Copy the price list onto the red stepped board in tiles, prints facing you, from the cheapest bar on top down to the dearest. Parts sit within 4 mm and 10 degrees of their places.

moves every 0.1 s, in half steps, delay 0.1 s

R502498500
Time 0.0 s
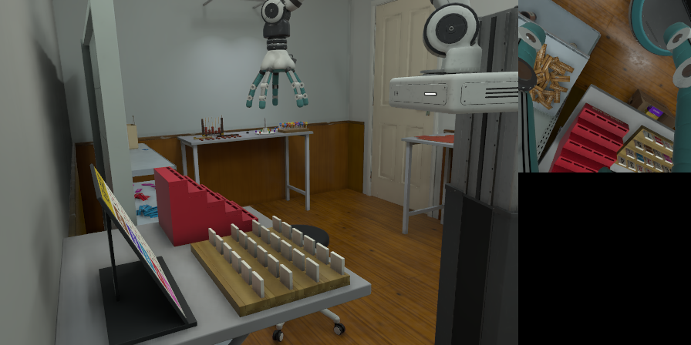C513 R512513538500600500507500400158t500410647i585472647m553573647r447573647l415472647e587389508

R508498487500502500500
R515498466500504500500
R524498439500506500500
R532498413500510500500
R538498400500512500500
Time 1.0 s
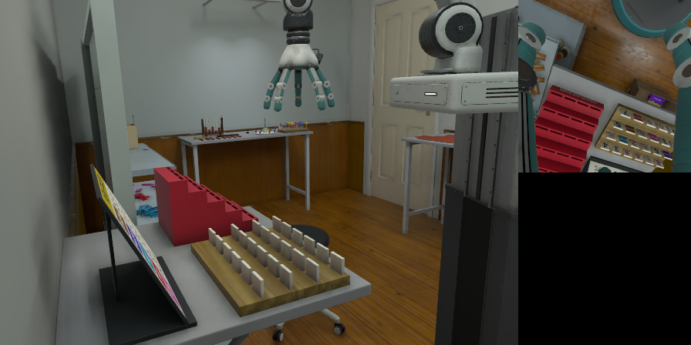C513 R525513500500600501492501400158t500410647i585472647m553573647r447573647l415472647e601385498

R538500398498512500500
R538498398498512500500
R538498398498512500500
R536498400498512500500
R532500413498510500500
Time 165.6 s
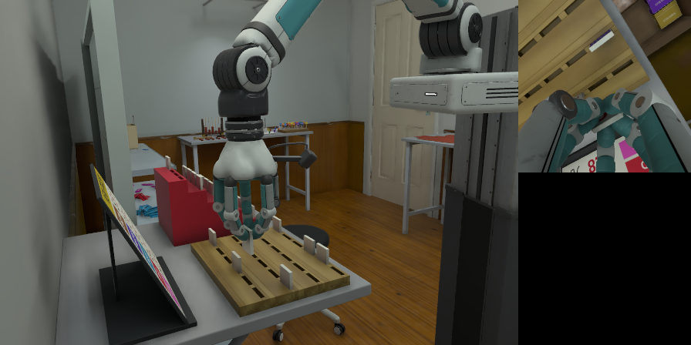C513 R491558398500600498410499457011t500488645i512494646m507512646r492513646l488494646e554431449

R451468594498500500500
R453470595498500500500
R453470595496500499500
R455470595
R455470595498500500500
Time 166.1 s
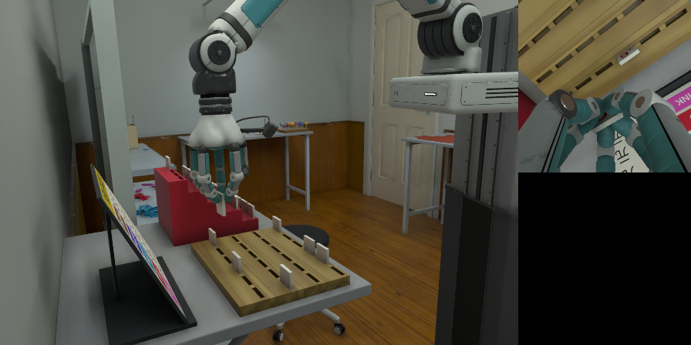C513 R478549423501600495410499457011t500488645i512494646m507512646r492513646l488494646e549425463

R453470595498500500500
R451468594498500500500
R453470595498500500500
R453470595498500500500
R453470595496500499500
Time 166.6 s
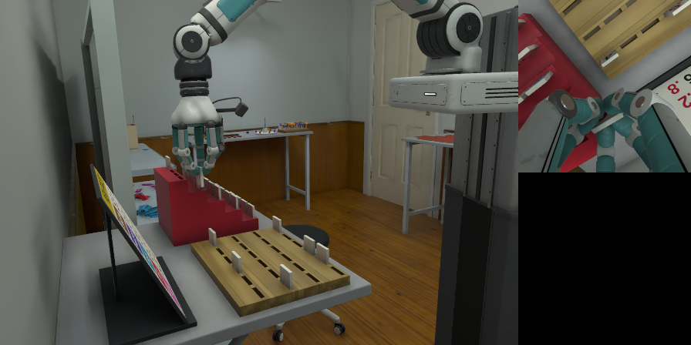C513 R464542448502600493410499457011t500488645i512494646m507512646r492513646l488494646e545423477

R453470595
R452474590498500500500
R451480582498500500500
R452494558
R457506535498500500500
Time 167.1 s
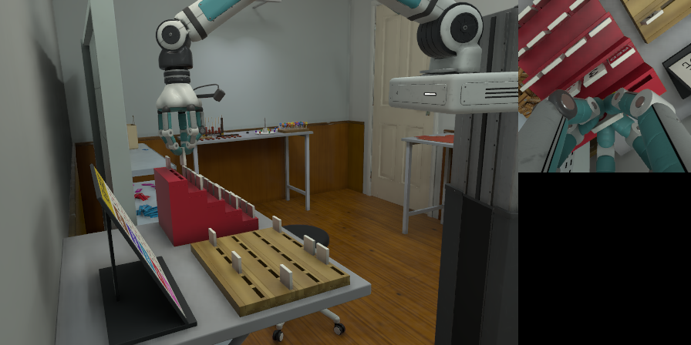C513 R451535472503599490410498457011t500488645i512494646m507512646r492513646l488494646e540427489

R474514515
R489514505
hold
hold
hold
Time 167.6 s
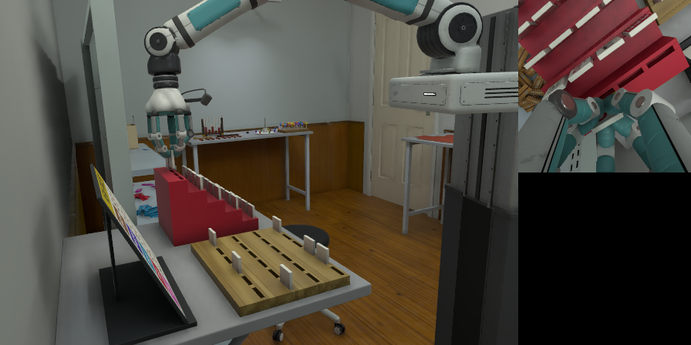C513 R444538476503599489410498457011t500488645i512494646m507512646r492513646l488494646e536435491

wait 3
R502498502
hold
hold
R502504502
R501508504
R501510506
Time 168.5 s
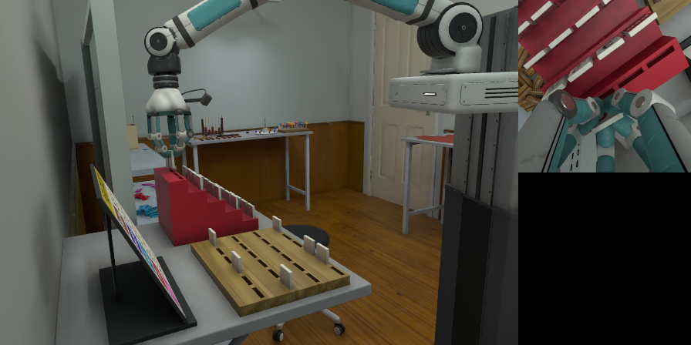C513 R444538476503599489410498457011t500488645i512494646m507512646r492513646l488494646e536436491

R501508508
R499508510
R499508510
R502508502506500503500
R507506493513500506500
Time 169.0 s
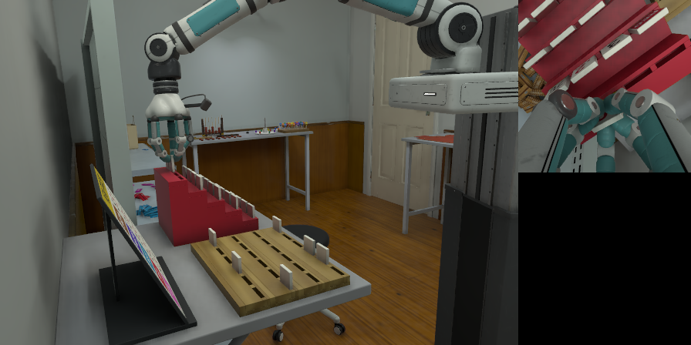C513 R443542478503599489410498457011t500488645i512494646m507512646r493513646l488494646e535438491

R508504489513500508500
R507504493511500506500
R504502499508500503500
hold
hold
